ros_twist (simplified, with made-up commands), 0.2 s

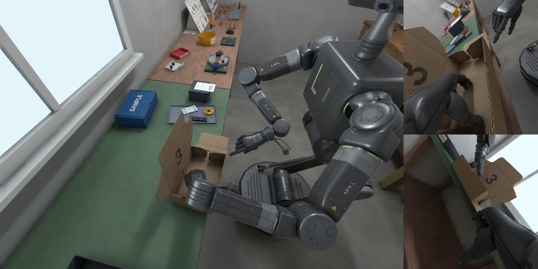R 341 85 770, 51 -3 -86, 74 53 42, 61, tips 15 -5 124, 15 98 126, 6 44 74, -10 40 66, -21 39 60. L 505 313 817, 3 1 -100, -25 97 0, 76, tips 15 -1 125, 24 -93 126, 6 -92 125, -10 -40 66, -22 -39 60. Base. Camera 457 626 1489, 8 -66 -74, -99 -12 0

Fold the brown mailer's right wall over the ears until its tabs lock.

right_twist: {linear: {x: 0.118, y: -0.018, z: -0.020}, angular: {x: 0.01, y: -0.13, z: 0.00}}
right_gripper: {position: 0.061}
right_thumb: {thumb_x: 0.000, thumb_y: 0.000, thumb_z: 0.000}
right_index: {index_x: 0.000, index_y: 0.000, index_z: 0.000}
right_middle: {middle_x: 0.000, middle_y: 0.000, middle_z: 0.000}
right_ring: {ring_x: 0.000, ring_y: 0.000, ring_z: 0.000}
right_little: {little_x: 0.000, little_y: 0.000, little_z: 0.000}
left_twist: {linear: {x: -0.001, y: 0.002, z: 0.000}, angular: {x: 0.00, y: 0.00, z: 0.00}}
left_gripper: {position: 0.079}
left_thumb: {thumb_x: 0.001, thumb_y: -0.004, thumb_z: -0.005}
left_index: {index_x: 0.000, index_y: 0.000, index_z: 0.000}
left_middle: {middle_x: 0.000, middle_y: 0.000, middle_z: 0.000}
left_ring: {ring_x: 0.000, ring_y: 0.000, ring_z: 0.000}
left_little: {little_x: 0.000, little_y: 0.000, little_z: 0.000}
cmd_vel: {linear: {x: 0.000, y: 0.000}, angular: {z: 0.00}}
